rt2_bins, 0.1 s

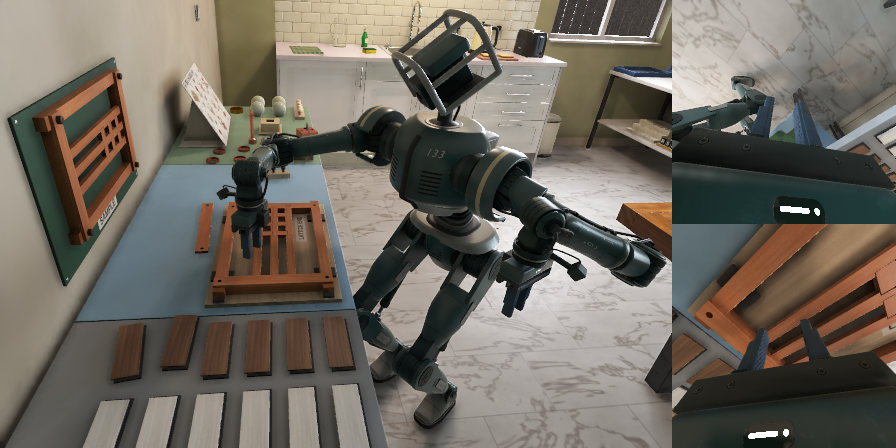R 547 -143 78, 1 1 -100, -82 -57 -2, 46. L 260 418 131, 0 0 -100, 100 -5 0, 28. Base. Camera 995 711 712, -56 -66 -50, -78 63 5

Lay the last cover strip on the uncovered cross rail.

0 128 112 128 128 128 113 150 128 128 128 128 128 128 191 128 128 128
